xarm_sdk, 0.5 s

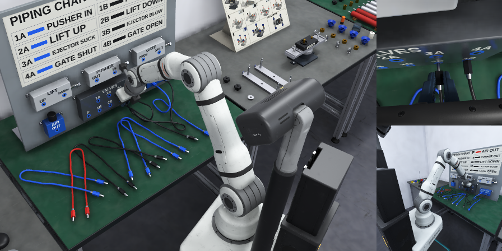R 681 -178 71, 46 -13 -88, -27 -96 0, 13. Base. Camera -219 809 1222, 37 -62 -69, -83 -55 4
arm.set_servo_cartesian([680.7, -178.2, 71.5, -179.8, -28.6, -15.6])
arm.set_gripper_position(98)
base.move(0.0, 0.0, 0.0)

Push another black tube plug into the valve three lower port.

arm.set_servo_cartesian([693.7, -181.9, 71.9, -179.7, -28.7, -15.6])
arm.set_gripper_position(4)
base.move(-0.1, 0.0, 0.0)
